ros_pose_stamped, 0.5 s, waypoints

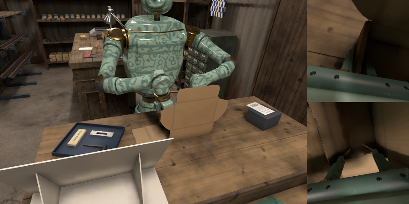R 528 -105 76, 4 23 -97, 100 -2 4, 71. L 542 98 27, 54 -2 -84, -2 -100 1, 22. Base. Camera 1202 -439 583, -82 31 -48, 35 94 2
right_pose: {position: {x: 0.5281, y: -0.1051, z: 0.0759}, orientation: {x: -0.706, y: -0.698, z: -0.095, w: 0.067}}
right_gripper: {position: 0.0710}
left_pose: {position: {x: 0.5423, y: 0.0978, z: 0.0269}, orientation: {x: 0.960, y: -0.010, z: 0.280, w: 0.008}}
left_gripper: {position: 0.0218}
base: {forward: 0.0000, left: 0.0000, turn_left: 0.000}

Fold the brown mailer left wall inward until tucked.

right_pose: {position: {x: 0.5294, y: -0.1050, z: 0.0624}, orientation: {x: -0.706, y: -0.700, z: -0.093, w: 0.059}}
right_gripper: {position: 0.0709}
left_pose: {position: {x: 0.5439, y: 0.0984, z: 0.0266}, orientation: {x: 0.960, y: -0.010, z: 0.280, w: 0.006}}
left_gripper: {position: 0.0077}
